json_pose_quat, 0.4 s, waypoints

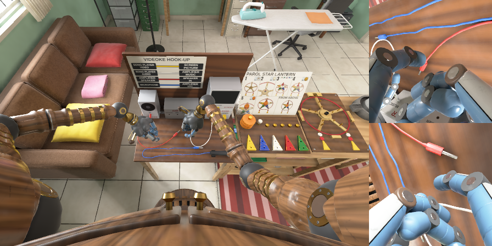R 568 -5 73, -17 40 -90, 32 -84 -44, 0, tips 0 23 145, 20 0 179, 0 -24 102, -20 0 179. L 520 176 109, -11 -54 -83, -51 75 -42, 0, tips 0 -22 146, 22 0 179, 0 24 103, -23 -1 179. Base. Head 0 60. Camera 102 3 1008, 49 0 -87, 0 -100 0
{"right": {"position": [0.568, -0.005, 0.073], "rotation": [0.219, -0.957, -0.181, 0.050], "gripper": 0.000, "thumb": [0.000, 0.023, 0.145], "index": [0.020, 0.000, 0.179], "middle": [0.000, -0.024, 0.102], "ring": [-0.020, 0.000, 0.179]}, "left": {"position": [0.520, 0.176, 0.109], "rotation": [0.128, 0.240, -0.927, 0.257], "gripper": 0.000, "thumb": [0.000, -0.022, 0.146], "index": [0.022, 0.000, 0.179], "middle": [0.000, 0.024, 0.103], "ring": [-0.023, -0.001, 0.179]}, "base": [0.000, 0.000, 0.000], "head": [0.000, 1.051]}

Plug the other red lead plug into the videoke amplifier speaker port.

{"right": {"position": [0.590, 0.032, 0.057], "rotation": [0.226, -0.952, -0.199, 0.049], "thumb": [0.000, 0.029, 0.139], "middle": [0.000, -0.025, 0.110]}, "left": {"position": [0.521, 0.176, 0.108], "rotation": [0.131, 0.239, -0.927, 0.257], "thumb": [0.000, -0.028, 0.139], "index": [0.022, -0.001, 0.179], "middle": [0.000, 0.026, 0.111], "ring": [-0.023, 0.000, 0.179]}, "base": [0.000, 0.000, 0.001], "head": [0.003, 1.050]}
